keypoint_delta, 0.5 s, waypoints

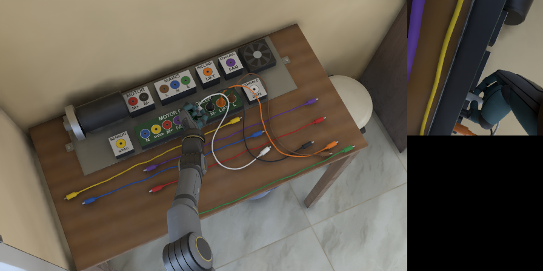R -20 1380 602, 56 44 71, -74 -12 66, 1, tips 11 30 89, 16 48 91, 6 38 53. Base. Camera 1424, -1 94 35, 100 1 0

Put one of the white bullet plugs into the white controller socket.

R489459490509506489496506501t500493500i499507500m500500501 B500500500
